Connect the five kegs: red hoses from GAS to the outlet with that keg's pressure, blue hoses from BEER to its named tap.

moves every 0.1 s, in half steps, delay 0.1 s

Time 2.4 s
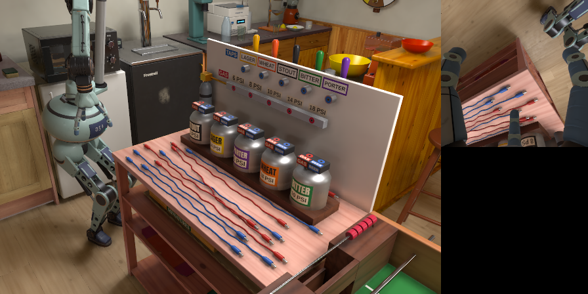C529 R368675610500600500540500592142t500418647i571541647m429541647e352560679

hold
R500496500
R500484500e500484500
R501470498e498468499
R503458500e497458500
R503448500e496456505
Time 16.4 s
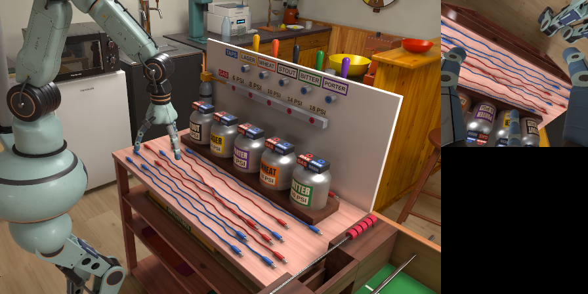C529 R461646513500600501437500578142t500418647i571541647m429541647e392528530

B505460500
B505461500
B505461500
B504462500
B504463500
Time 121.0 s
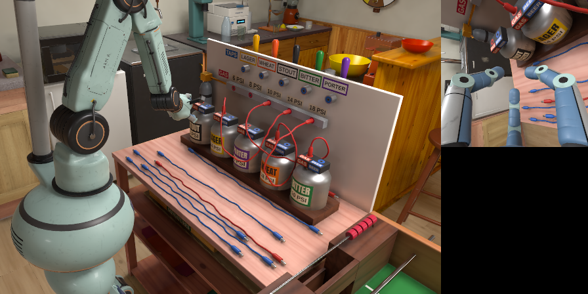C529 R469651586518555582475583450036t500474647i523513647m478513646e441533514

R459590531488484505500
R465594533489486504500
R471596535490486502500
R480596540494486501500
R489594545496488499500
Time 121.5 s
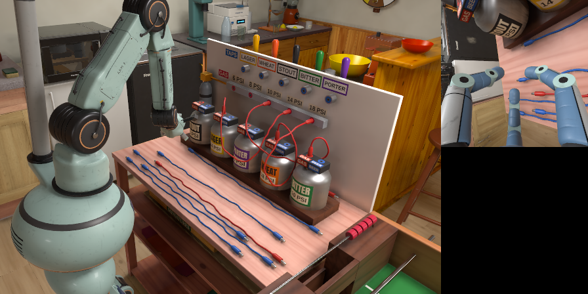C529 R460675594506562578480577440036t500474647i523513647m478513646e449547531

R502590551498490496500
R514584556502492491500
R527578561506494489500
R536568563509496489500
R538552555509500489500
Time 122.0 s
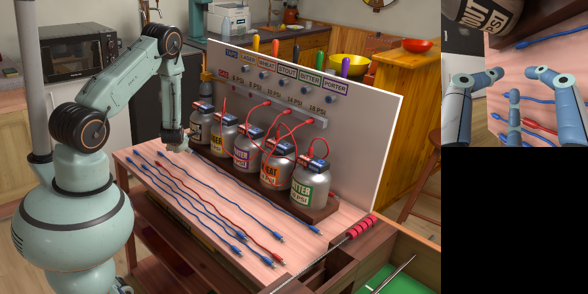C529 R463698609503561579490579440036t500474647i523513647m478513646e456571548

R537536544508500491500
R531522531506500492500
R522514521504502495500
R509504510503502497500
hold
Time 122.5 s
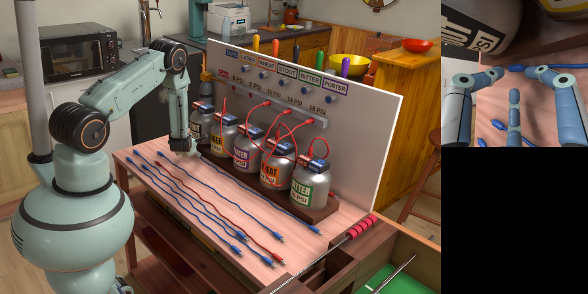C529 R471706619507556583495583444036t500474647i523513647m478513646e460584553

R500500500
hold
R500500503t500502500i499499500m501500500
R500498518t500511496i487493495m513493495
R500498531t500503500i497499500m503499500
R500498534t500513495i485492493m515491493
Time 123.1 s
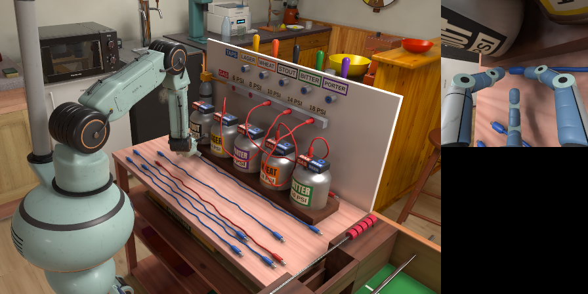C529 R471706622508556583495583445023t500480645i517510645m483510645e458585554

R503504528t500500501i500500501m499500501
R503514515t500497501i503502502m496502502
R500524503
R500526500
R498518499500496500500t500499501
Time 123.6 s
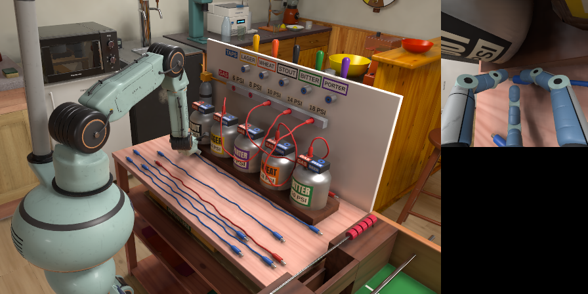C529 R471709627508556583495583445023t500480646i517509646m483510646e458589556

R491510492496484499500i501503501
R486506488493472499500i501505502
R486504486493466499500i501506502
R484504484493464499500
R483504483493464499500
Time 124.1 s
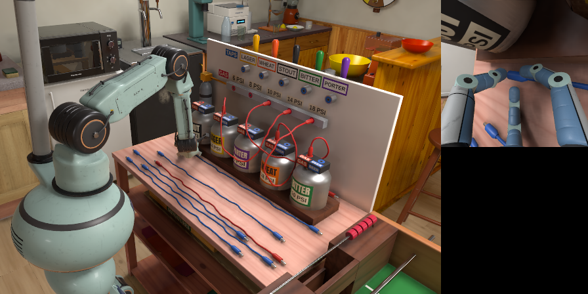C529 R469711625494558581506581442027t500479647i521505646m482510646e461590554

R484504484493466499500i499507501
R484504484491466498500i498508501m500501501
R484504484491464498500i497509501
R486502486493464499500i497507501
R487502484493466499500i497506500m498503501
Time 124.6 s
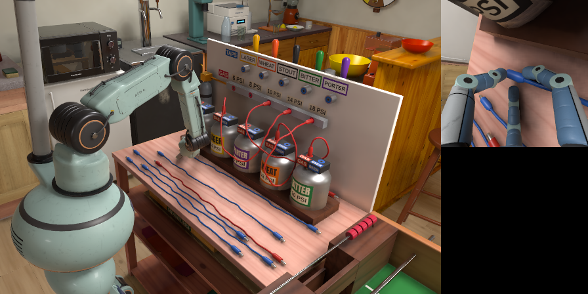C529 R464711620468564570529577443026t500479647i520510647m483509646e466589550

R489502485493466499500i496506500m498504501
R490498487493470499500
R500484487498482499500
R507470488504494498500
R509466489508498499500i501499500m500499500
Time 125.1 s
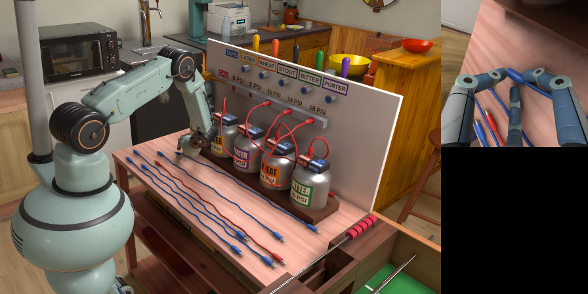C529 R462710617454567559543574449028t500479647i517514647m481512647e467589549

R508476491508500499500i502496500
R507490495i502496500
hold
hold
hold
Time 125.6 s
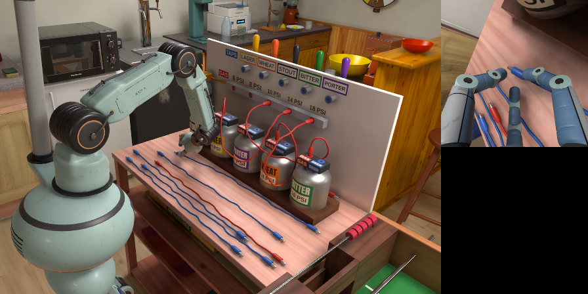C529 R464704615455564562544576452027t500479647i518511647m481511647e468585547

R496502505498488499500
R491502511495478496500
R490504512495474496500
R491504511497474495500
R491506511495474493500
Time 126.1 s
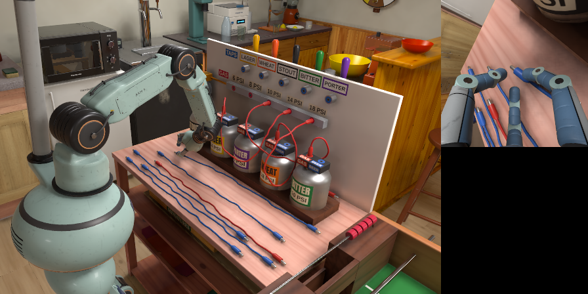C529 R462705617447567553552574458027t500479647i519511647m481511647e467587548

R491506511495476496500
R495510506497486497500
R499516502
R500520500
R500524500
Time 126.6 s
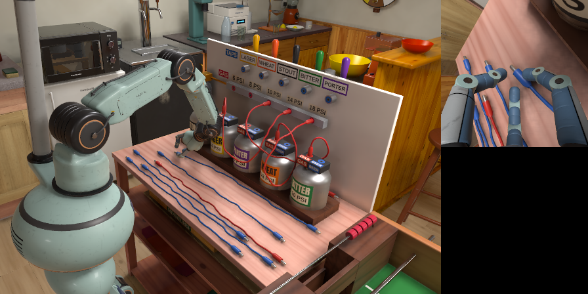C529 R460708618443570543560571464027t500479647i519511647m481511647e466592551

R500524500
R500520500
R499514502
hold
R496510502i500504501m499506502
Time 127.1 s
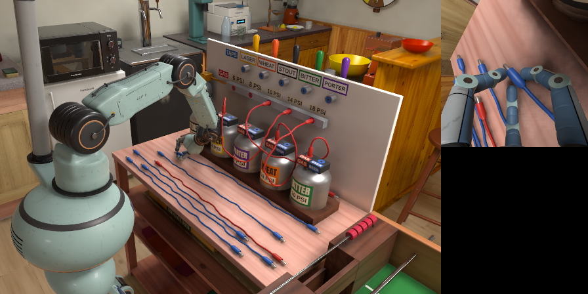C529 R460712618443570543560572464023t500479647i518507646m483505645e467596552

Ri501505501m498507502
Rt500506500i496502501m503505502
Ri496501501m503504502
Rt500506500m503503502
Rt500504500i496501501m504503502
Rt500504498i496501499m504503499
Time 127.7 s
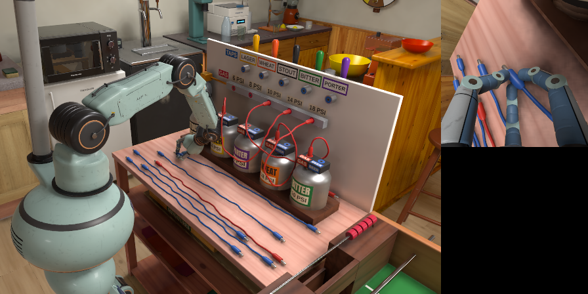C529 R460712618443570543560572464015t500484647i515505646m485503646e467596552

Rt500510495i489497495m511499495
Rt500515492i483493490m517496490
R499508502m516495491
Rt500514493i483493490m516495491
hold
hold
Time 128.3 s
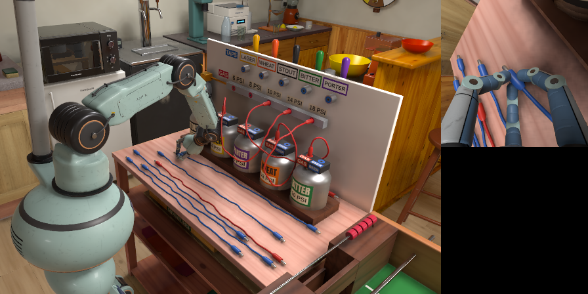C529 R460712618442569544560572465012t500486646i514505645m487503644e467596552

R500502500
R498496499
R494486495
R488474490500498497500t500512494m516494491
R480458483499496494500t500510494i483492490
R470444477501492490500
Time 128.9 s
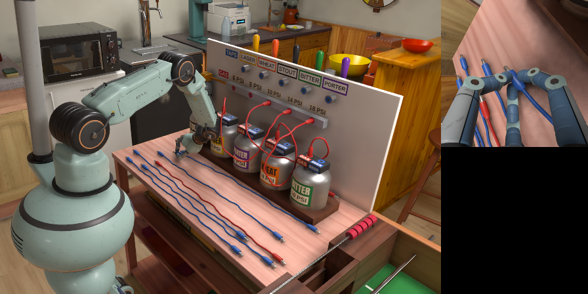C529 R459709617443570543561571465010t500488645i513506645m487503645e466592551

R460430470501488483500m517494490
R454418464501484477500
R450414461499484476500
R448416459498484475500
R448416459498482475500
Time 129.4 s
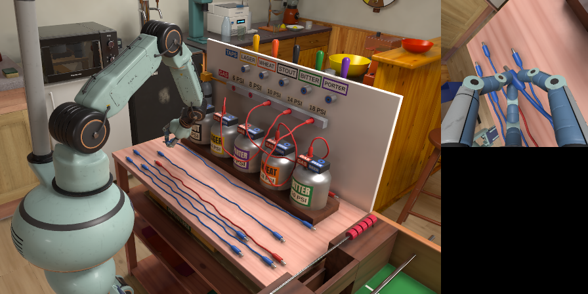C529 R447688608453580537577558473010t500488645i513506645m487503644e451560543

R446416458499482476500
R445416457499482476500
R445418457499482476500
R445420457499484476500
R445418457499484473500
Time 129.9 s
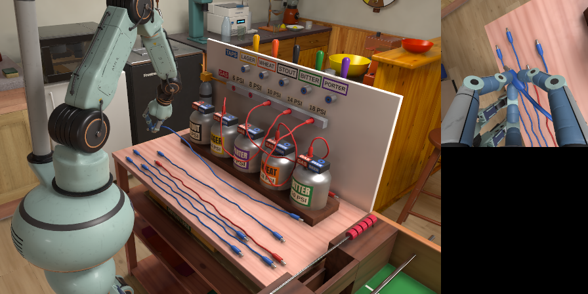C529 R433665596468589531592538487010t500488645i513506645m487503644e432536526

R452416458499482473500t500509496i482492490
R461412460499482476500
R486408467499484476500
R512408476498484475500
R548422493498484475500
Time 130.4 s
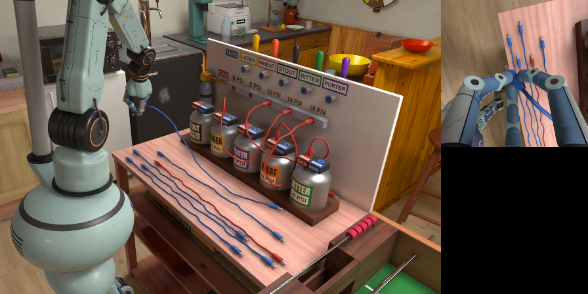C529 R424641585486595528599514503010t500488645i513506645m487503645e419524500

R575440510499484476500
R591458521499484476500
R596474528499484473500
R599486531499484473500
R600490533500484472500
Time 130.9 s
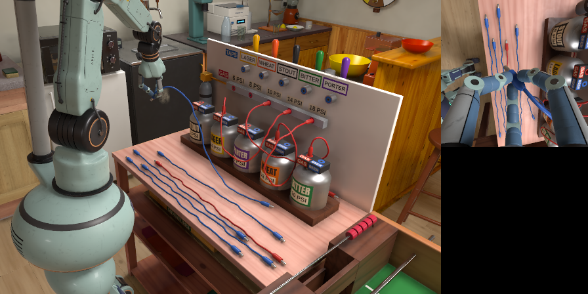C529 R447628589504596527598491518010t500488645i513506645m487503645e421524501

R598496535502484473500i482492489m518494489
R600500536502484473500
R601506538500484474500
R600508536499484473500
R600514536500484472500
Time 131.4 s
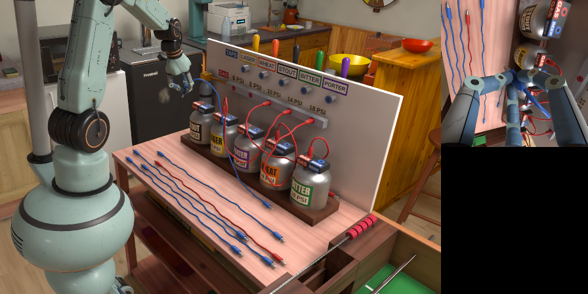C529 R471627598520593529590471531010t500488645i513506645m487503644e426527509

R599520538502484473500
R596528538502484473500
R591538537502484473500
R586552535502482473500
R577562533502484473500
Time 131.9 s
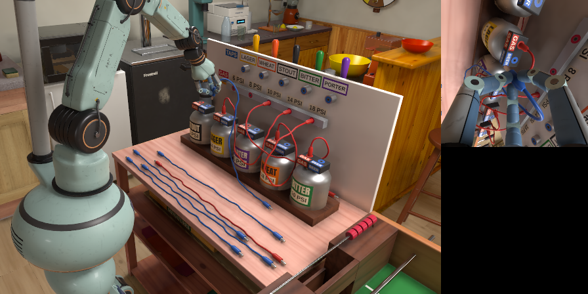C529 R500635609539585535573448545010t500488645i513506645m487503644e438537523

R556564526502488478500
R537560521502492486500t500508496m519495489
R523546514501496493500
R512534507501498496500
R506518502t500512493i483492490m517494491
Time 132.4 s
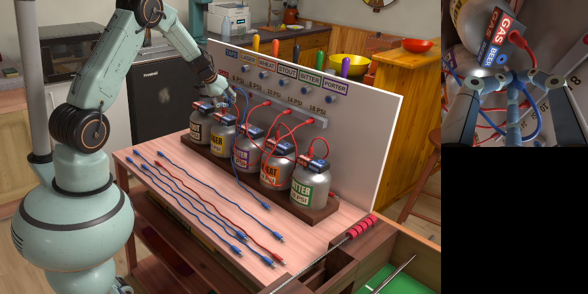C529 R512649614547579539561439550010t500488645i513506645m487503644e445546532

R503508500
hold
hold
Rt500511494
hold
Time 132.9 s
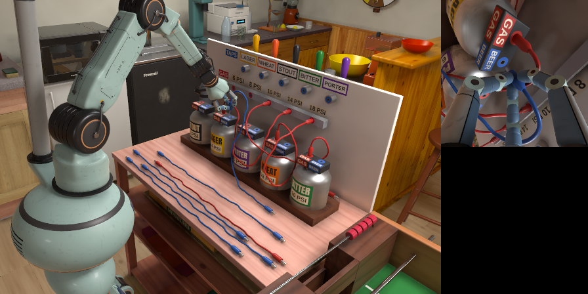C529 R512651614547579539561438550010t500489644i513506645m487503645e446546532

hold
R501506498499500494500
R503514500502500488500
R503516503502500486500
R502514504503500487500
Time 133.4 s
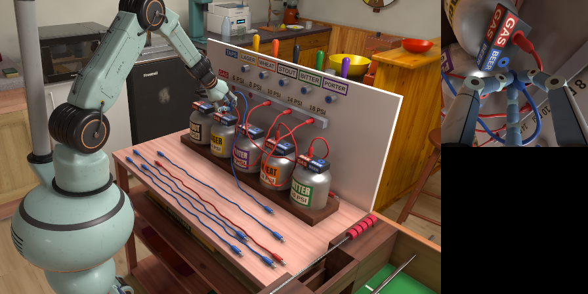C529 R513652614551577540558436550010t500490644i513506645m487504645e446547533

R500510503502500491500
hold
R500500500
hold
hold
